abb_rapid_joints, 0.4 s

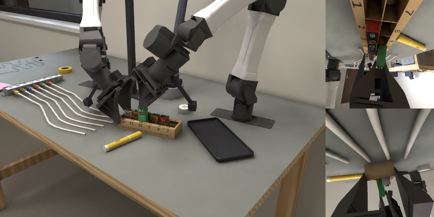R joints 39 9 124 17 53 -47, 294 -7 27, -9 72 -69, -99 -12 0, 62. L joints 35 -13 134 21 62 -42, 292 73 78, 17 -70 -70, 99 11 13, 16. Camera 972 535 429, -79 -46 -40, -51 86 0
T_ROB_R: MoveAbsJ [39.4,9.0,124.4,17.3,52.6,-47.1], vmax, fine, tool0;
T_ROB_R: g_MoveTo 62.2;
T_ROB_L: MoveAbsJ [34.7,-13.1,134.3,21.3,61.6,-42.1], vmax, fine, tool0;
T_ROB_L: g_MoveTo 15.9;

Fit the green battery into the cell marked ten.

T_ROB_R: g_MoveTo 52.2;
T_ROB_L: MoveAbsJ [35.1,-13.4,136.1,19.2,61.5,-41.1], vmax, fine, tool0;
T_ROB_L: g_MoveTo 11.1;
